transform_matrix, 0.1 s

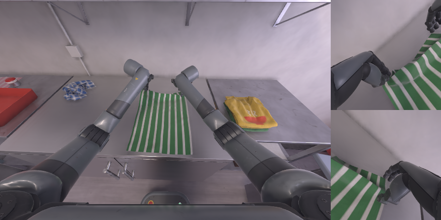R 749 -113 48, -3 0 -100, 100 1 -3, 53, tips 17 12 124, 27 81 125, 6 82 125, -16 82 121. L 728 132 92, -1 1 -100, -100 9 2, 0, tips 14 -42 122, 24 -51 125, 6 -55 124, -13 -48 121. Base. Head 0 49. Camera 129 0 554, 66 0 -75, 0 -100 0
right matrix: -0.009 1.000 -0.026 0.749 1.000 0.009 -0.004 -0.113 -0.004 -0.026 -1.000 0.048; gripper: 0.053; thumb: 0.017 0.012 0.124; index: 0.027 0.081 0.125; middle: 0.006 0.082 0.125; ring: -0.016 0.082 0.121
left matrix: -0.086 -0.996 -0.015 0.728 -0.996 0.086 0.012 0.132 -0.011 0.016 -1.000 0.092; gripper: 0.000; thumb: 0.014 -0.042 0.122; index: 0.024 -0.051 0.125; middle: 0.006 -0.055 0.124; ring: -0.013 -0.048 0.121
base: 0.000 0.000 0.000
head: 0.000 0.849

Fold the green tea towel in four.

right matrix: -0.009 1.000 -0.025 0.750 1.000 0.009 -0.003 -0.113 -0.003 -0.025 -1.000 0.044; index: 0.026 0.081 0.125
left thumb: 0.021 -0.072 0.106; index: 0.022 -0.029 0.114; middle: 0.006 -0.046 0.120
head: -0.002 0.849
